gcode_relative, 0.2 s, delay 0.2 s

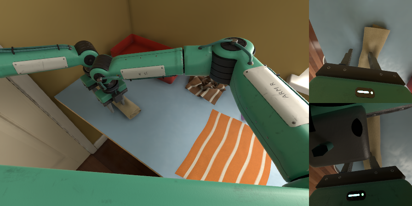R 485 195 35, 1 0 -100, 75 -66 1, 46. L 557 277 34, 0 0 -100, 75 -66 0, 50. Base. Head 4 54. Camera 128 8 569, 58 4 -81, 7 -100 0

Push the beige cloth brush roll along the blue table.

T1 G91 G1 X8.5 Y-7.7 Z0.2 A-0.1 B-0.1 C0.1 S36.4
T2 G91 G1 X9.1 Y-7.7 Z-0.1 A0.0 B0.0 C0.0 S37.8
